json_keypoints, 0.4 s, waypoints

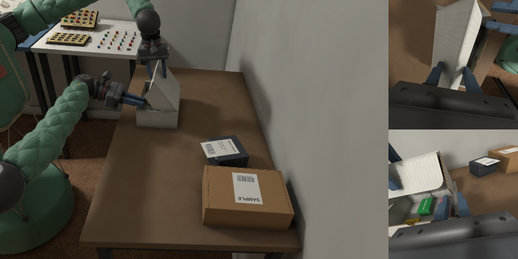R 707 -148 114, 97 -2 -24, -2 -100 1, 20. L 763 -32 171, 17 0 -99, -98 4 -17, 47. Base. Camera 831 -1078 704, 8 79 -60, 100 -3 9
{"right": {"points": [590.1, -145.6, 142.9, 707.0, -127.9, 114.3, 706.3, -167.9, 114.5]}, "left": {"points": [742.2, -31.5, 289.4, 730.0, -30.5, 165.5, 795.6, -33.4, 176.9]}, "base": [0.0, 0.0, 0.000]}

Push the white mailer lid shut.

{"right": {"points": [609.7, -238.6, 178.4, 726.2, -217.9, 149.1, 726.8, -259.9, 152.2]}, "left": {"points": [685.3, -28.9, 247.9, 702.2, -29.2, 124.1, 765.9, -32.0, 152.4]}, "base": [0.0, 0.1, 0.000]}
